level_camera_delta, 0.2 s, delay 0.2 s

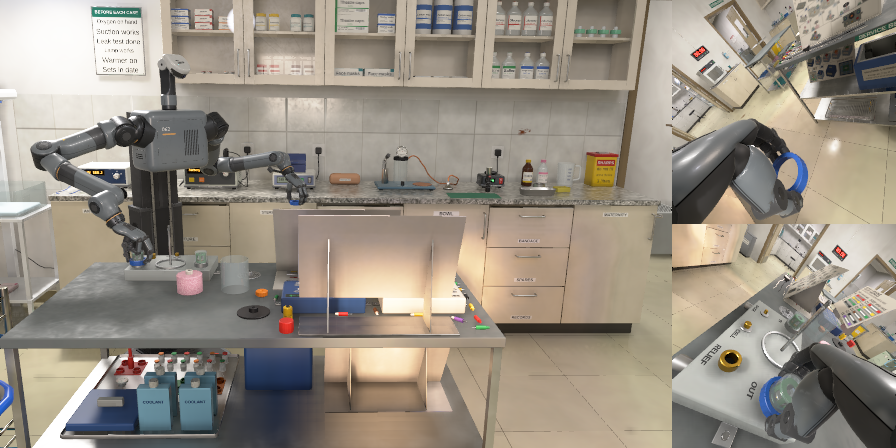R -677 590 1858, 0 100 0, 99 0 -13, 50, tips 17 13 124, 27 80 124, 6 79 124, -13 42 57. L -186 543 2668, 0 100 1, -83 -1 56, 50, tips 16 -13 123, 27 -80 124, 6 -79 124, -14 -43 56. Base. Camera 656, 0 24 97, 100 -2 0

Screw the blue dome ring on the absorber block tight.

R499500501500495500503t500499500i500501500m500501500r500499500 L500500500500500500485t501484498i501508499m499509498r500500500 B500500500
